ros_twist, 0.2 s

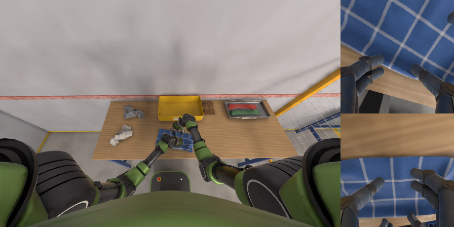R 484 -65 45, -7 -2 -100, -13 -99 3, 42, tips 0 -30 146, 12 29 147, -12 29 147. L 374 -43 45, 9 5 -99, 23 -97 -3, 43, tips 0 31 146, 12 -30 147, -12 -29 147. Base. Head 0 58. Camera 102 0 978, 53 0 -85, 0 -100 0

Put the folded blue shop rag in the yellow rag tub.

right_twist: {linear: {x: -0.001, y: 0.000, z: -0.013}, angular: {x: 0.00, y: 0.00, z: 0.00}}
right_gripper: {position: 0.042}
right_thumb: {thumb_x: 0.000, thumb_y: 0.000, thumb_z: 0.000}
right_index: {index_x: 0.000, index_y: 0.000, index_z: 0.000}
right_middle: {middle_x: 0.000, middle_y: 0.000, middle_z: 0.000}
left_twist: {linear: {x: 0.008, y: -0.001, z: -0.013}, angular: {x: 0.00, y: 0.00, z: 0.00}}
left_gripper: {position: 0.043}
left_thumb: {thumb_x: 0.000, thumb_y: 0.000, thumb_z: 0.000}
left_index: {index_x: 0.000, index_y: 0.000, index_z: 0.000}
left_middle: {middle_x: 0.000, middle_y: 0.000, middle_z: 0.000}
cmd_vel: {linear: {x: 0.000, y: 0.000}, angular: {z: 0.00}}
head: {pan: 0.00, tilt: 0.00}
